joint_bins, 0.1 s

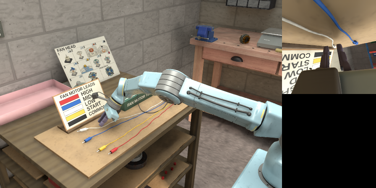R joints -20 74 -44 58 73 74 58, 802 130 843, 35 54 -76, -85 53 -1, 19. Torso joints 518. Base. Camera 18 790 1484, 57 -69 -45, -77 -64 0

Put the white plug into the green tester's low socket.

131 132 127 112 123 132 136 69 128 128 128 128
